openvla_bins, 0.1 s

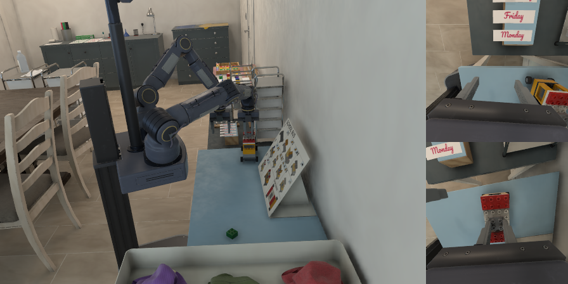R 193 -54 1852, 7 90 42, 99 -2 -12, 25. L 46 -61 1949, 7 90 42, 99 -2 -12, 80. Base. Camera 883, -7 -90 -42

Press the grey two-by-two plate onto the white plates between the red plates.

128 129 127 128 128 128 32 128 128 128 128 128 128 185 128 128 128
